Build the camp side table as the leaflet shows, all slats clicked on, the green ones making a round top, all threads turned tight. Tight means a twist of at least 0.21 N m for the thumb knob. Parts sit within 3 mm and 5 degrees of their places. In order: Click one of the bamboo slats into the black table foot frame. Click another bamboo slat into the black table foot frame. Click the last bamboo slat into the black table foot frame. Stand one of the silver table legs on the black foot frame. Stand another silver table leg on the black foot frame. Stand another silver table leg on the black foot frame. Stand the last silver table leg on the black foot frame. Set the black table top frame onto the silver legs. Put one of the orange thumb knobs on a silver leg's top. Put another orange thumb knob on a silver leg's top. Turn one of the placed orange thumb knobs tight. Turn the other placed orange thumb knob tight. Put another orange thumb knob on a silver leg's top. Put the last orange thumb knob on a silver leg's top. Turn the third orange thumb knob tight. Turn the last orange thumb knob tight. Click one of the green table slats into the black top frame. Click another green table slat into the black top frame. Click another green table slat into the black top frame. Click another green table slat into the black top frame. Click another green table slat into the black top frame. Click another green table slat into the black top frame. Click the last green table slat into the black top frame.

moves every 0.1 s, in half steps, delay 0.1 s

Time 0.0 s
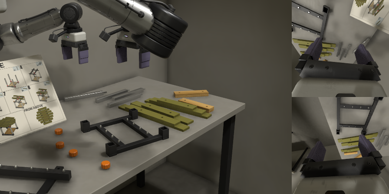C520 R490567514500600500429500570094e508526434 L433576565500600500429500570094e354551562

hold
B501500498
B502500494
B505500488
B508500482
B511501475
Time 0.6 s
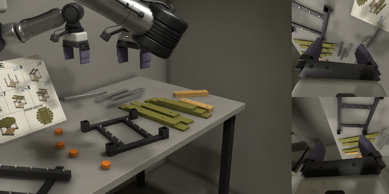C520 R491567512500600500430500571094e508526433 L435576565500600500430500571094e356551563

B514501469
B517501463
B521502457
B524503451
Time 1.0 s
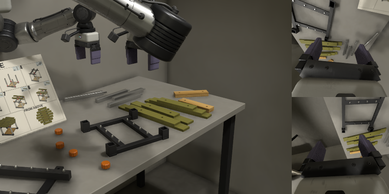C520 R499567507500600500436500577094e509527426 L447576564500600500436500577094e369551569

B527504447
B530506442
B534508437
B538510432
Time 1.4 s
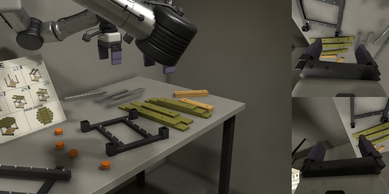C520 R511567498500600500446500584094e510526416 L467576562500600500446500584094e392551578

B541514428
B543517424
B545520420
B547524418
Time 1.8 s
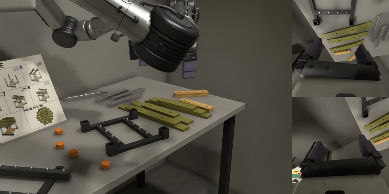C520 R528567485500600500466500594094e509526405 L499576556500600500466500594094e426551588

B548529415
B549533413
B549537411
B547541410
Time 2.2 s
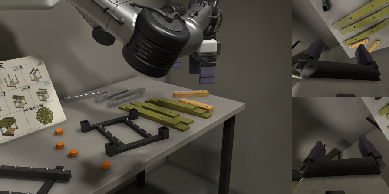C520 R539567473500600500487500599094e504526399 L526576549500600500487500599094e467551596

B545545409
B543548409
B540550409
B535552410
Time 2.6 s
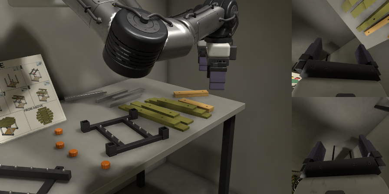C520 R547567461500600500512500599094e493527399 L553576538500600500512500599094e508551599

B531554410
B527554412
B523553414
B519552415
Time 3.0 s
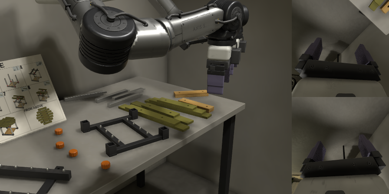C520 R548567453500600500537500593094e479527407 L573576526500600500537500593094e544551597

B514551418
B510548422
B507545425
B505542429
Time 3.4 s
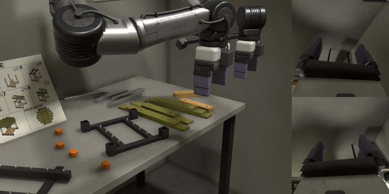C520 R541567448500600500560500580094e464526420 L584576512500600500560500580094e571551590

B502538433
B500535438
B498531442
B498527448
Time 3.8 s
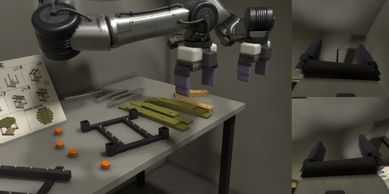C520 R531567448500600500575500567094e450526435 L586576502500600500575500567094e588551581

B497523453
B497519459
B497516464
B497513470
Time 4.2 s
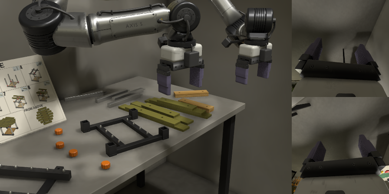C520 R522567449500600500582500557094e440526448 L584576496500600500582500557094e596551573

B497510476
B498507483
B499505490
hold
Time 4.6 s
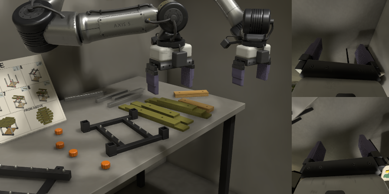C520 R516567451500600500587500550094e434527455 L581576492500600500587500550094e600551569

hold
hold
hold
hold
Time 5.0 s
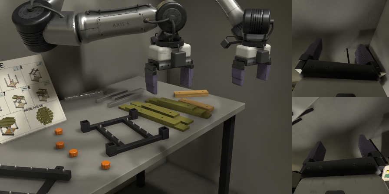C520 R515567451500600500587500549094e434527456 L581576491500600500587500549094e600551568

hold
L494500508500500500460
L487502520500498500460e513496516
L474514546500496500460e531488535
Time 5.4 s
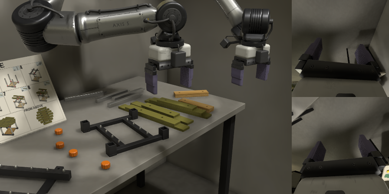C520 R515567450500600500587500549094e434526456 L580576492500600500587500549094e600551569

L464528571500492500500e544480554
L456540593500490500460e535488572
L454546604502488501500e516502585
L458548610502490501500
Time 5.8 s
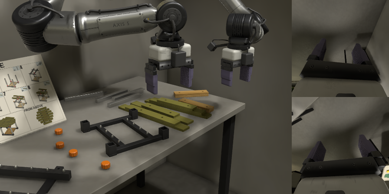C520 R515567451500600500587500549094e434526456 L574581505501600500585500553074e607548578

L462548611502490501500
L467544612500490500500
L470542614500490500500
L473542617500490500500
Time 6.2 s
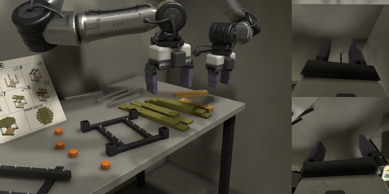C520 R515567451500600500587500549094e434526456 L565591530500600500580500560052e606550598

L477540618500490500500
L480538617500490500500
L483538617500490500500
L486538620500492500500
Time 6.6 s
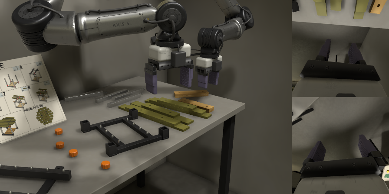C520 R515567451500600500587500549094e434526456 L560599554500600500575500566052e605546619

L489538619502492501500
L493538620502492501500
L497540618500492500500
L498546617500492500500
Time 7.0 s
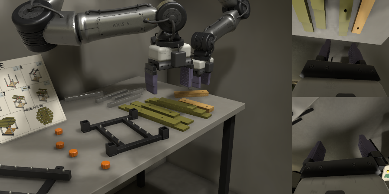C520 R515567451500600500587500549094e434526456 L558607578500600500571500570052e606535637

L502554609500494500500
L504564588500496500500
L503568564
L501556534
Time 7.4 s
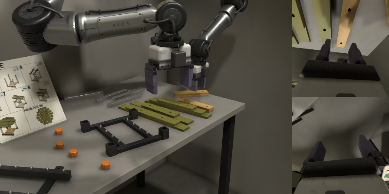C520 R515567451500600500587500549094e434526456 L558619599500600500568500573052e605527647

L500538513
L502518501
hold
hold
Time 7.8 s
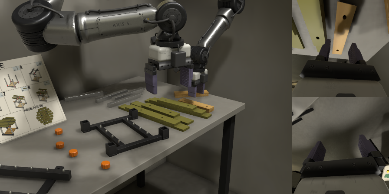C520 R515567451500600500587500549094e434526456 L558626602500600500568500573052e602529648

L500516500
L497532500
L494550501
L494556501
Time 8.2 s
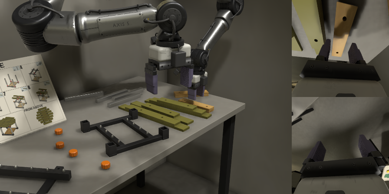C520 R515567451500600500587500549094e434526456 L558630602500600500568500573052e601531648

L497546500
L500528500
L502514501
hold
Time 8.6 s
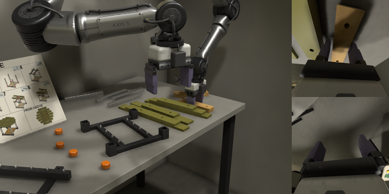C520 R515567451500600500587500549094e434526456 L557638602500600500568500573052e597536647

hold
L498498499500500500480
hold
L500500500
hold
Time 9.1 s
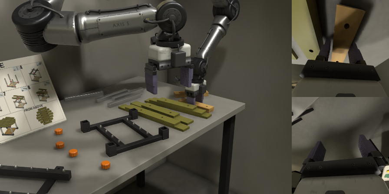C520 R515567451500600500587500549094e434526456 L557639602500600500568500573049e597536646

hold
hold
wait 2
L500484500
L495466496
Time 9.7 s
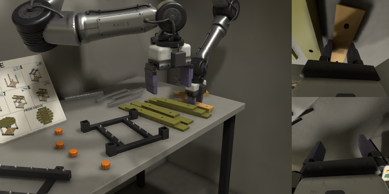C520 R515567451500600500587500549094e434526456 L557639602500600500568500573041e597536646

L478450482500508500500
L456446465500520500500e502508488
L430460444500538500500e485540470
L413480430500552500500e465566454
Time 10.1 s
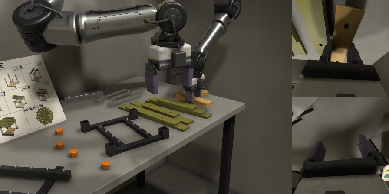C520 R515567451500600500587500549094e434526456 L553630599500600500573500569041e598535646

L403496419500558500500e451582440
L404500418500560500500
L407504415502560501500
L408504416502558501500
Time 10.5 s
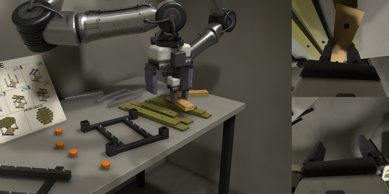C520 R515567451500600500587500549094e434527456 L535628583500600500594500535041e589550635

L408502413500558500500
L408500413500560500500e445556396
L411500413500560500500e445548386
L413500410500560500500e444538385
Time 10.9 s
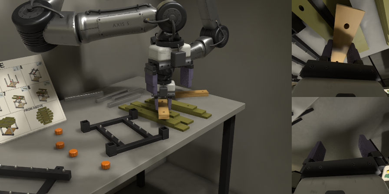C520 R515567451500600500587500549094e434526456 L516628566500600500600500494041e577563616

L413498410502560501500e441530385
L415496411502560501500e440520383
L416494409499564502500
L422494412499566502500
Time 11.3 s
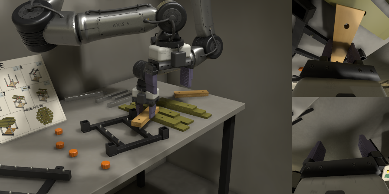C520 R515567451500600500587500549094e434527456 L498628547500600501588500452041e565570592

L433500420500562500500
L446506436500554500500
L469510462502534501500
L488512486502516501500
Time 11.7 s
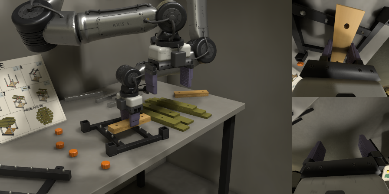C520 R515567450500600500587500549094e434527456 L486628532501600500563500422041e554569571

L500512500
L502508501
L498504499
L498502499
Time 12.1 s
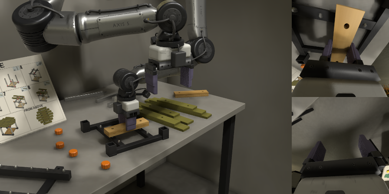C520 R515567451500600500587500549094e434527456 L483631529500600501553501415041e552568568

L500502500
hold
hold
hold
L500506503499500502500
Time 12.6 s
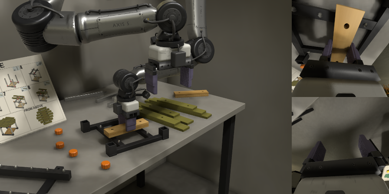C520 R515567451500600500587500549094e434527456 L483631529500600501554501416041e552568568

L499514504496500502500
L501522506
L499522504499500502500
L500518500
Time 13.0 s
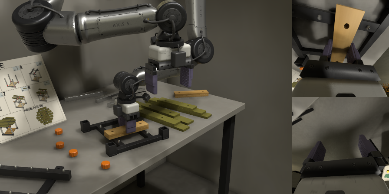C520 R515567451500600500587500549094e434527456 L483635530499600499554499416041e552569569

L500518500499500502510
L500518500499500502506
hold
hold
